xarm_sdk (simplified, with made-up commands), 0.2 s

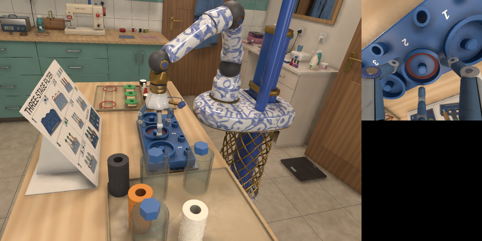R 474 281 72, 0 0 -100, 89 46 0, 88, tips 0 -52 147, 45 26 147, -45 26 147. Base. Camera 639 1057 552, -28 -83 -49, -96 27 9
arm.set_servo_cartesian([473.5, 281.3, 72.2, -179.9, 0.1, 117.6])
arm.set_gripper_position(523)
arm.move_thumb(0.0, -51.9, 146.8)
arm.move_index(44.9, 25.5, 146.9)
arm.move_middle(-44.7, 26.1, 146.8)
base.move(0.0, 0.0, 0.0)

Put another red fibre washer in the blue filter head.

arm.set_servo_cartesian([475.8, 273.8, 90.0, -179.9, 0.1, 117.6])
arm.set_gripper_position(528)
arm.move_thumb(0.0, -52.1, 146.8)
arm.move_index(45.1, 25.8, 146.9)
arm.move_middle(-45.3, 26.7, 146.8)
base.move(0.1, -0.2, 0.0)
